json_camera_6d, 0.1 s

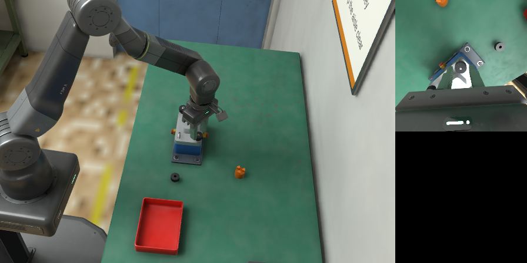R 2 1 1413, -6 66 75, -67 53 -52, 35. Base. Camera 1175, 6 -66 -75
{"arm": {"position": [0.002, 0.001, 1.413], "rotation": [0.737, 0.537, -0.411, -0.673, 0.527, -0.518], "gripper": 0.035}, "base": [0.000, 0.000, 0.000]}

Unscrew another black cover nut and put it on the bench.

{"arm": {"position": [0.003, 0.004, 1.416], "rotation": [0.346, 0.718, -0.604, -0.936, 0.221, -0.275], "gripper": 0.035}, "base": [0.000, 0.000, 0.000]}
